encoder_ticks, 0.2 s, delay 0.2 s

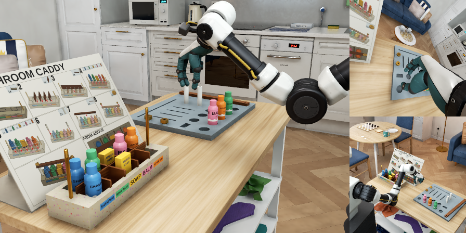R joints 44 7 91 -16 -100 32, 589 -340 177, 2 2 -100, 75 -67 0, 32, tips 15 24 125, 23 70 126, 6 71 126, -10 40 66, -22 39 59. Torso joints 294. Base. Camera 376 697 429, 23 -92 -32, -97 -24 -1
2554,2129,3086,1863,906,2408,32,15,24,125,23,70,126,6,71,126,-10,40,66,-22,39,59,294,0,0,2048

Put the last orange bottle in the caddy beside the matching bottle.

2494,2271,3171,2123,928,2280,32,15,24,125,23,71,126,6,71,126,-10,40,66,-21,39,59,294,0,0,2048
